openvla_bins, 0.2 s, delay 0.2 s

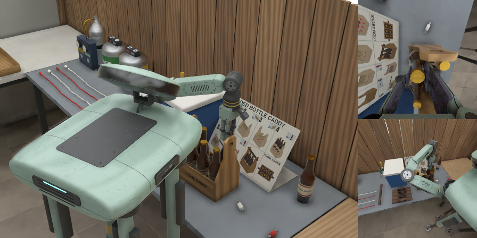R 204 68 1779, -1 85 52, -73 35 -59, 28. Base. Camera 1261, 0 -85 -53

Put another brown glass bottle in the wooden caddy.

128 137 133 128 128 128 1 128 128 128
